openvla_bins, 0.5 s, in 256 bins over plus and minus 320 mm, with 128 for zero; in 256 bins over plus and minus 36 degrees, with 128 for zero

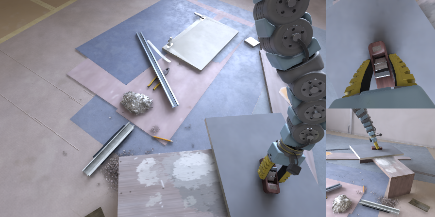R 371 237 632, -11 84 53, -99 -16 4, 41. Base. Camera 902, 5 -53 -85

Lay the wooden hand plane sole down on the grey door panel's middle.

128 128 128 128 128 127 177 128 128 128
